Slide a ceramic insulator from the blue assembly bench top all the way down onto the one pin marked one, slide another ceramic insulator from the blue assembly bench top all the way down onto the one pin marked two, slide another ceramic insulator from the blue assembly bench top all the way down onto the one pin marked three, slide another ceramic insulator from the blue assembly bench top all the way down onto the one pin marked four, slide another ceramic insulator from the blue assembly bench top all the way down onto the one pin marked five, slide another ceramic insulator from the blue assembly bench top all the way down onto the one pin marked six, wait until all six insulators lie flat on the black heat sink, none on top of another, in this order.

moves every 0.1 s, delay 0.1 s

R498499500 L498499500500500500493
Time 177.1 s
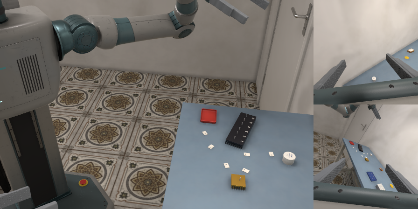C536 R446634354574522563566457438128e342671351 L574587480574535442438502422128e524630571

L496507500500499503500
L493519500500496507482
L489539500501492513500
R499499501 L485557500502488519485
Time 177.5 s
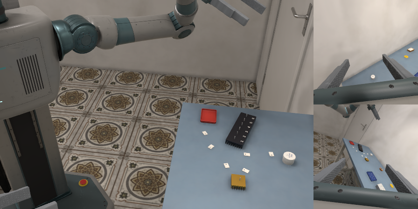C536 R446634354574523563566457438128e342671351 L573591480573539444440499420106e524631571

L481569501502485523500
L479574501503483525485
L478575501503482524500
L478575501503481524486
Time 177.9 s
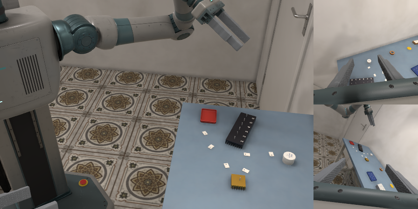C536 R446634354574523563566457438128e342671351 L568614480569559458457487411076e524632571

L478575501504480523500
L478574502504479522488
L478573502505478521500
L477573502505478520500
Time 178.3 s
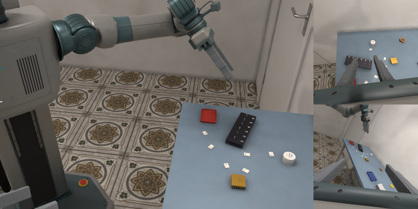C536 R446634354574523563566457438128e342671351 L561641480559577476484483403050e524630571

L477573502506477519500
L476572502507477518500
L478567503507477516500e513436476
L479559502506479514500e514443467
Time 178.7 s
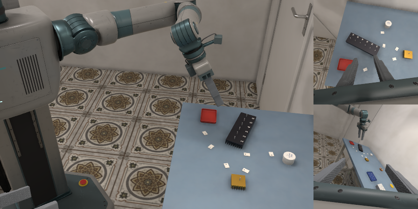C536 R446634354574523563566457438128e342671351 L553667481544590497514490402050e527616568

L483547501505483511500
L487534500504488508500
L491521501502493505500
hold
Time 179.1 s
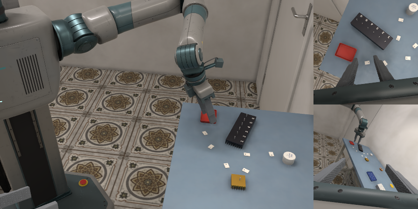C536 R446634354574523563566457438128e342671351 L548683481532594511534500406050e531599557

hold
hold
hold
hold
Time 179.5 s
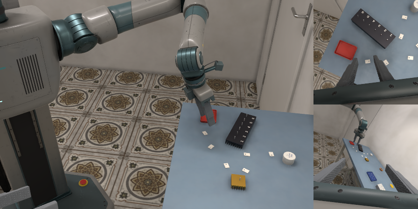C536 R446634354574523563566457438128e342671351 L548685481531595512536500407050e532598556

hold
hold
L498497500
hold
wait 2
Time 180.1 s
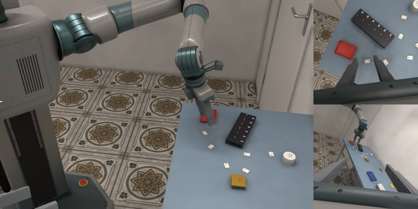C536 R446634354574523563566457438128e342671351 L547684481531595512535500407050e532598556

L499500501500500500478
L500507500
L501516499500501500500
L501523499
L500526500
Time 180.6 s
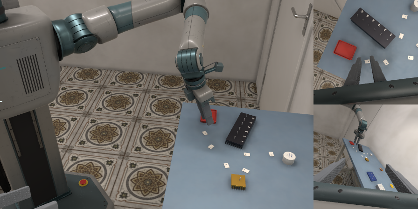C536 R446634354574523563566457438128e342671351 L548686481530595512535500406028e532598555

L500525500
L499523500
L499517500
L498511501
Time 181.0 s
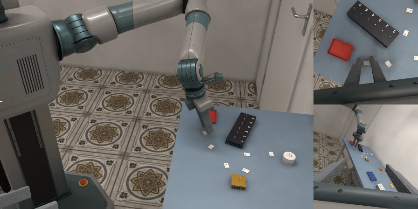C536 R446634354574523563566457438128e342671351 L548696481531595512535500406028e534598551

L499505501
L499503500
L499502500
hold
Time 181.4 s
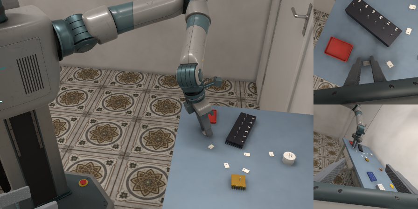C536 R446634354574523563566457438128e342671351 L548699481531594511535500406028e534598550

hold
L499501501
L499500501500500500472
hold
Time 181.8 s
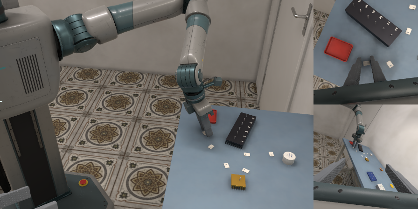C536 R446634354574523563566457438128e342671351 L548699481531594512535500406026e534598549

hold
L499500500
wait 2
L499493500
L500485500e498501505
L506473496500498500500
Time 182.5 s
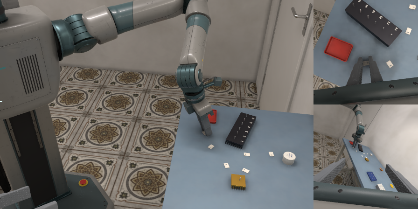C536 R446634354574523563566457438128e342671351 L548698481531594512535500406019e534598549

L514467491500495500500
L528471481500492500500
L539480473500491500500
L543491470500490500500
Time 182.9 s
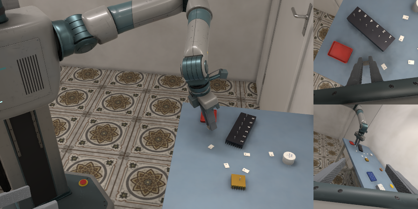C536 R446634354574523563566457438128e342671351 L553689478530595513539500408019e534594549

L539499472500490499500e508485455
L528504480499492499500
L518506488499494499500
L509505495
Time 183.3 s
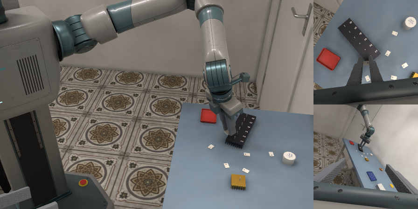C536 R446634354574523563566457438128e342671351 L566688468528594517550501413019e536587534

L503502498
hold
hold
L503499504
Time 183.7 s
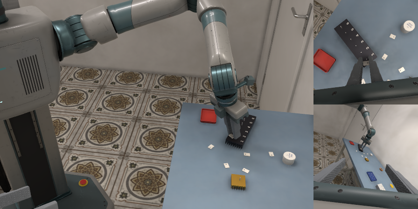C536 R446634354574523563566457438128e342671351 L569690467528595517552500414019e537588531

L507499508
L507500508
hold
L500501501
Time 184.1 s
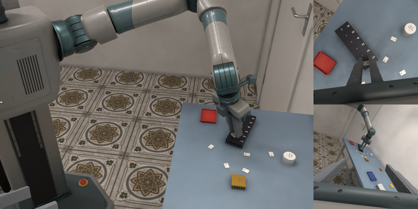C536 R446634354574523563566457438128e342671351 L571690469528595517552500414019e537588533

L499502500
L499503500
hold
L499501500
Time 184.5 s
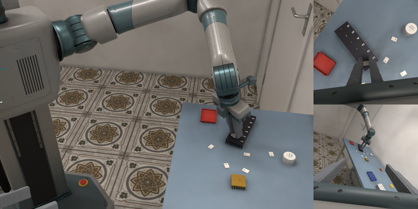C536 R446634354574523563566457438128e342671351 L571691469528594517552500414019e537589532

hold
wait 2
L499502501
L499504501
L499505501
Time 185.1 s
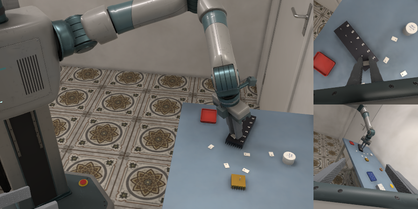C536 R446634354574523563566457438128e342671351 L571692469528595517552500414019e537589532

L499504500500500500514
L499502500500500500509
hold
hold
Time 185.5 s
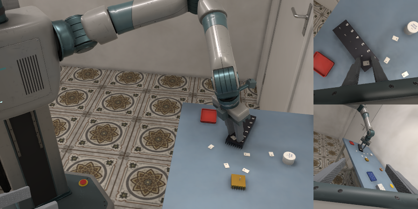C536 R446634354574523563566457438128e342671351 L571694469528595517552500414033e537590532

hold
hold
L499491501
L498484498
L494479487500505499500
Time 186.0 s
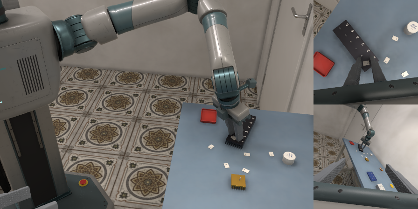C536 R446634354574523563566457438128e342671351 L571692469528595517552500414028e537589532

L488481473500510499500
L483487458501515499500
L480494449501518499500
L479500446501519499500e501490454
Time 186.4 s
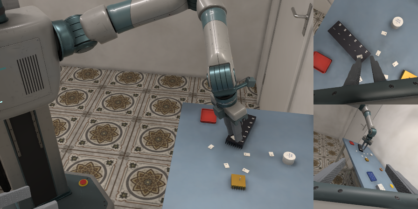C536 R446634354574523563566457438128e342671351 L568687459531594514541500409028e537585527

L480504449500520499500e501497458
L484510460499518500500
L488515471499516500500
L493517485499510500500
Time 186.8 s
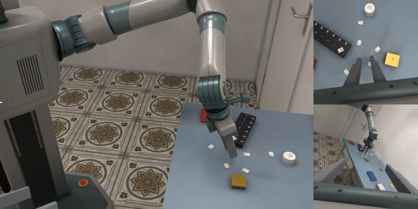C536 R446634354574523563566457438128e342671351 L562689443534594508520501402028e537583513

L497514493e500501485
hold
hold
L499500501
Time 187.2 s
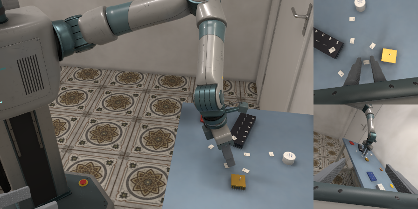C536 R446634354574523563566457438128e342671351 L561694440534594505513500401028e537583508

hold
hold
hold
L500503500
L500507500
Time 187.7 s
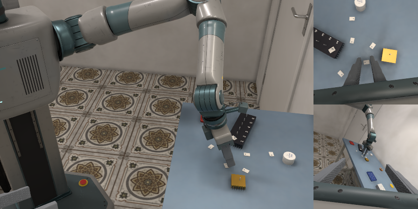C536 R446634354574523563566457438128e342671351 L561694440534594505513500401028e537583508

L500510500
L500509500
L500506501
L499504501
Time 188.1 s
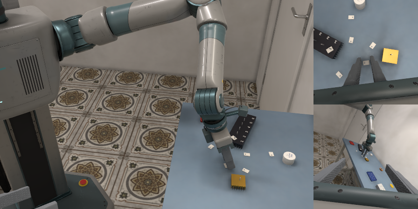C536 R446634354574523563566457438128e342671351 L561697439534594505513500401028e538585506

hold
hold
hold
L499499501500501500472
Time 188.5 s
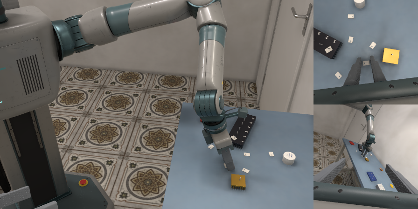C536 R446634354574523563566457438128e342671351 L561698440534594505513500401028e538585506

hold
hold
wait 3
L499494500
L499489500
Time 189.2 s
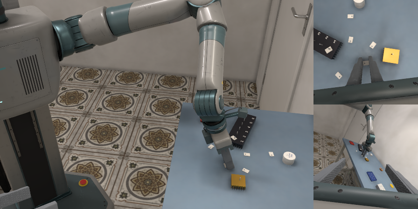C536 R446634354574523563566457438128e342671351 L561698440534594504513500401019e538585506

L499480500
L500475503
L504473513
L509475526500502500500
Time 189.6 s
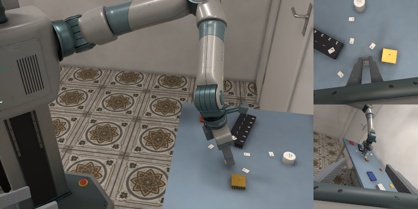C536 R446634354574523563566457438128e342671351 L561693440534594504513500401019e537583508

L514483541500503500500
L517490549500504500500e499511557
L519496553501504500500e498518559
L518499551501504499500
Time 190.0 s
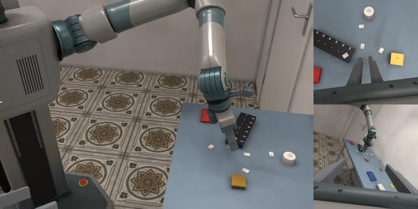C536 R446634354574522563566457438128e342671351 L565687451534594503510499400019e536582524

L516502545501504499500
L513503537501504499500
L508505526500503500500
L505506516500502500500
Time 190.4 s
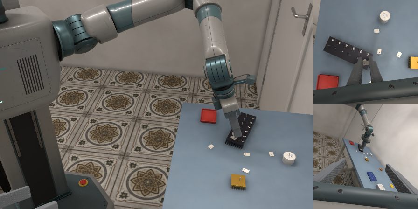C536 R446634354574523563566457438128e342671351 L572687467535594501504500400019e535590543

L502505508
hold
L499499501
hold
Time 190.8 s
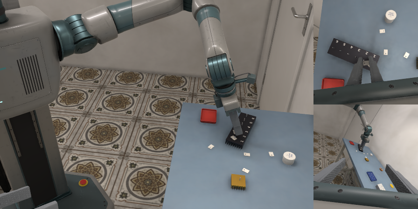C536 R446634354574523563566457438128e342671351 L573690471534594501502500400019e534594548

hold
L503498502
L507499502
L507499502
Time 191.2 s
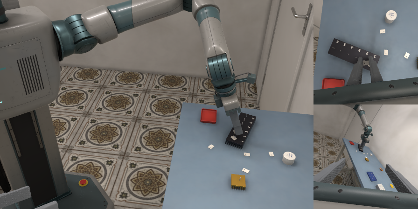C536 R446634354574523563566457438128e342671351 L574690472534594501503500400019e534594548

L504500501
L501501501
L499502501
L499502501
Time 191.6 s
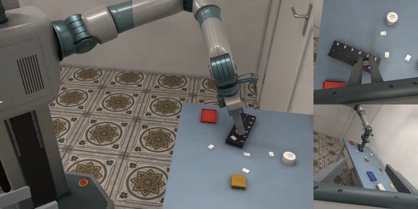C536 R446634354574523563566457438128e342671351 L576690472534594501503500400019e534594548

L498502500
hold
hold
L499499501
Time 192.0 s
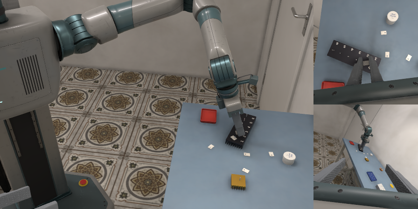C536 R446634354574523563566457438128e342671351 L576691472535594501503500400019e534594548

hold
hold
L499502500
L499504500
L499505500
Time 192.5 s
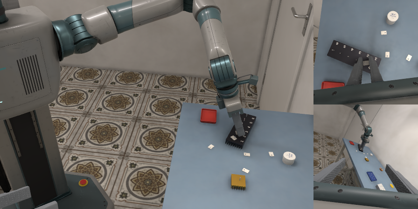C536 R446634354574523563566457438128e342671351 L576691472534594501503500400019e534594548

L499503500500500500514
L498502501500500500508
L498500501
hold
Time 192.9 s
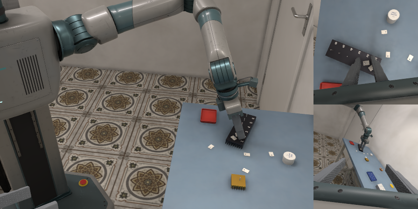C536 R446634354574523563566457438128e342671351 L576693472534594501503500400027e534594547

hold
hold
L499491500
L499484498500501499500
L502479487500504499500
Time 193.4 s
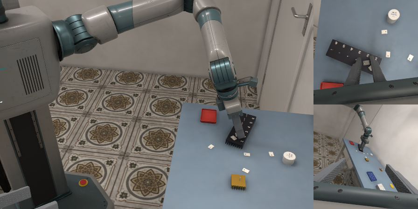C536 R446634354574523563566457438128e342671351 L576692472534594501503500400027e534594547

L505481474500507499494e504485477
L509488461500511500500
L510495454500513500500
L509503458500514499500
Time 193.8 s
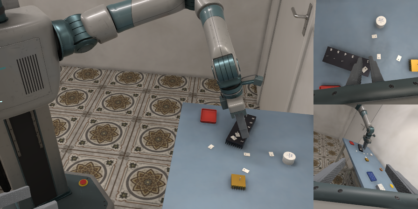C536 R446634354574523563566457438128e342671351 L578687463535594498493500400021e535590542

L506508467499512499500
L503511481499508499500
L501510492
L500507498
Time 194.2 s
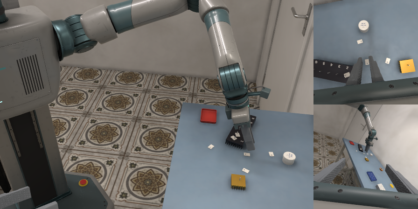C536 R446634354574523563566457438128e342671351 L580690452535594494481500402021e537587530

hold
hold
hold
L499501501
L499504501
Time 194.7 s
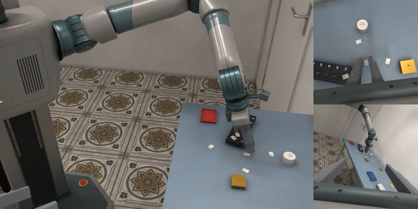C536 R446634354574523563566457438128e342671351 L581692452535593493480500402021e537588529

L499509501
L499512500
L499512500
L499511500
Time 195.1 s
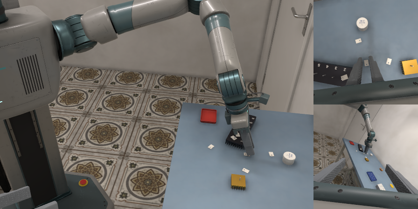C536 R446634354574523563566457438128e342671351 L581695452535593493480500402021e538589528

L499507501
L499504501
hold
hold
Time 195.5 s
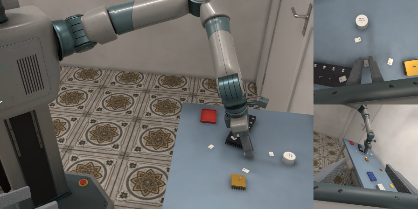C536 R446634354574523563566457438128e342671351 L581698452535593493480500402021e538590527

hold
L499499500500500500479
hold
hold
hold
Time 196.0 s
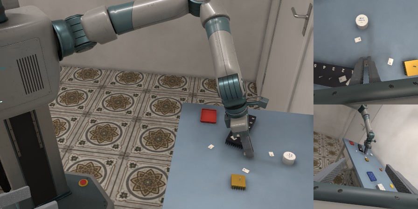C536 R446634354574523563566457438128e342671351 L581698452535593493480500402013e538590527

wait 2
L499494501
L498488501
L498480500
L499475503e497494508
